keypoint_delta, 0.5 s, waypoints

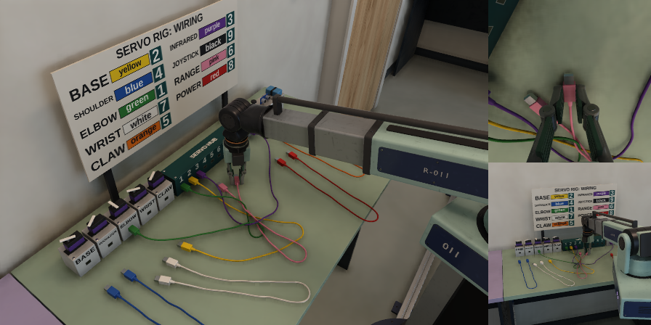R -17 791 844, 0 100 0, 99 0 13, 15. Base. Camera 1608, 0 65 76, 100 -1 0

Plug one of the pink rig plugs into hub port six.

R498464509515500499484500502 B500500500
